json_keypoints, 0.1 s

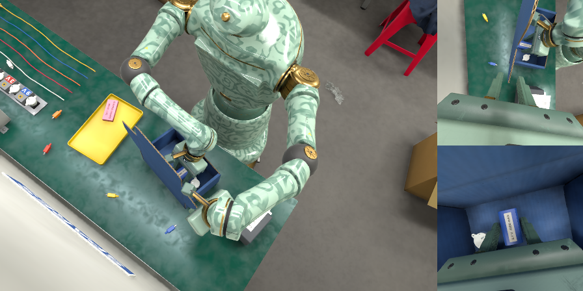R 562 94 19, 38 -8 -92, -19 -98 1, 46. L 652 236 234, -7 -38 -92, -98 20 -1, 30. Base. Camera 808 322 1078, -36 -17 -92, -60 79 9
{"right": {"points": [517.3, 103.2, 129.6, 568.5, 126.1, 18.6, 556.1, 61.6, 18.9]}, "left": {"points": [660.6, 281.9, 344.5, 627.9, 241.1, 233.7, 677.0, 231.0, 234.2]}, "base": [0.0, 0.0, 0.000]}

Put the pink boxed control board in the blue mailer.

{"right": {"points": [517.5, 102.6, 134.2, 568.7, 125.6, 23.2, 556.3, 61.1, 23.5]}, "left": {"points": [660.7, 281.6, 344.6, 628.0, 240.8, 233.7, 677.0, 230.7, 234.3]}, "base": [0.0, -0.1, 0.000]}
